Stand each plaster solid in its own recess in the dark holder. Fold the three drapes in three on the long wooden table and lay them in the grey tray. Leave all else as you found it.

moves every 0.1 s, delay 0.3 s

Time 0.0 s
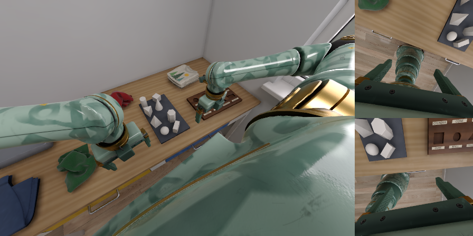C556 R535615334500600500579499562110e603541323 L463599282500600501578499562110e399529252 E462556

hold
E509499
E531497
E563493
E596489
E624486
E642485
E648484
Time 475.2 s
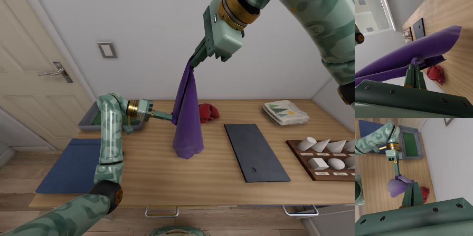C546 R511533335458580543499453588002e593529299 L495588336594534503468585543003e447605270 E500546

hold
hold
hold
hold
hold
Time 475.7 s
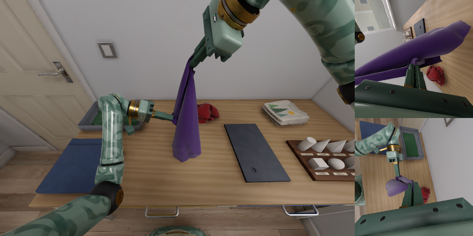C546 R511533335457580542499453588002e593529299 L495588335594534504468585542003e447605270 E500546

hold
hold
hold
hold
hold
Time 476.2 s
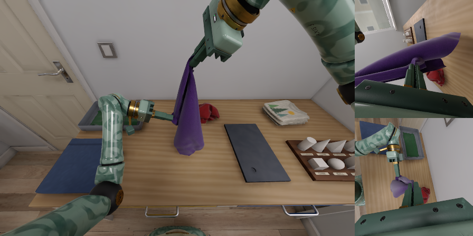C546 R511533335457580542499453588002e593529299 L495588335594534504468585542003e447605270 E500546

hold
hold
hold
hold
hold
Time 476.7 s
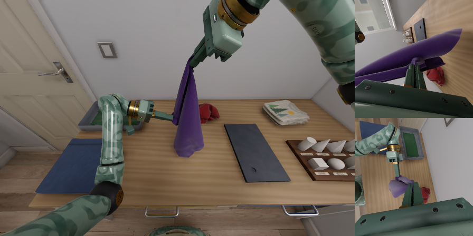C546 R511533335457580542499453588002e593529299 L495588335594534504468585542003e447605270 E500546

hold
hold
hold
hold
hold
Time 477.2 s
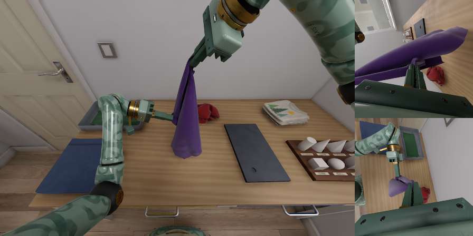C546 R511533335457580542499453588002e593529299 L495588335594534504468585542003e447605270 E500546

hold
hold
hold
hold
hold
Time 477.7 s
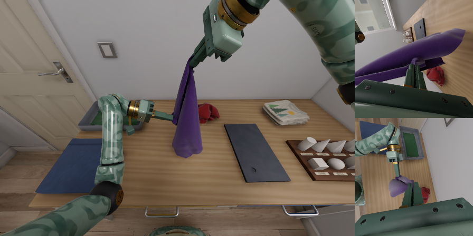C546 R511533335457580542499453588002e593529299 L495588335594534504468585542003e447605270 E500546

hold
hold
hold
hold
hold
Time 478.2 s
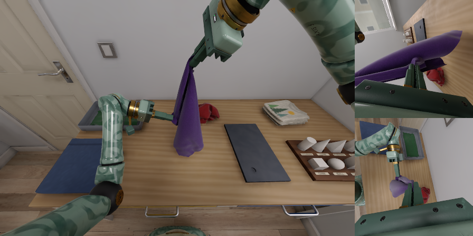C546 R511533335457580542499453588002e593529299 L495588335594534504468585542003e447605270 E500546

hold
hold
hold
hold
hold
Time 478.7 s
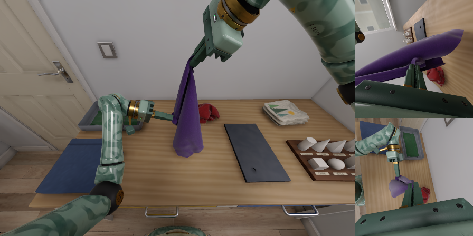C546 R511533335457580542499453588002e593529299 L495588335594534504468585542003e447605270 E500546

hold
hold
hold
hold
hold
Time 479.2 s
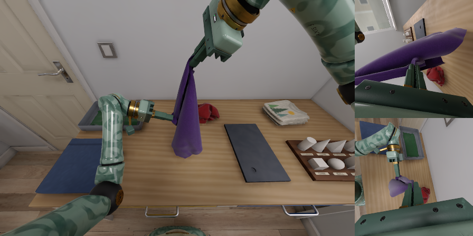C546 R511533335457580542499453588002e593529299 L495588335594534504468585542003e447605270 E500546

hold
L500501500
L501497500
L501495500
L501496500499500502528
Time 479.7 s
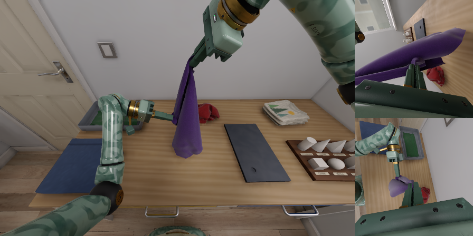C546 R511533335457580542499453588002e593529299 L495587335594534504468585542002e447605270 E500546

hold
hold
hold
L499499499500500500506
L495499499
